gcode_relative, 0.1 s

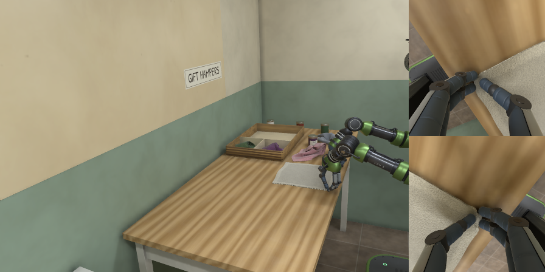R 417 -125 798, 6 4 -100, -85 -53 -7, 4, tips 0 -10 146, 12 12 147, -12 9 147. L 411 127 798, 6 -3 -100, 85 -52 7, 4, tips 0 13 145, 12 -7 147, -12 -8 147. Base. Camera 225 1556 1500, 47 -83 -29, -88 -47 -8

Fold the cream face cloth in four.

T1 G91 G1 X0.0 Y0.0 Z0.0 A-0.1 B-0.5 C0.0 S0.1
T1 M100 (index) 0.0 -1.3 0.1
T1 M100 (middle) 0.0 -0.9 0.0
T2 G91 G1 X0.0 Y0.1 Z1.0 A0.0 B-0.4 C0.0 S0.0
T2 M100 (thumb) 0.0 -1.4 0.0
T2 M100 (index) 0.0 1.6 -0.2
T2 M100 (middle) 0.0 1.6 -0.1
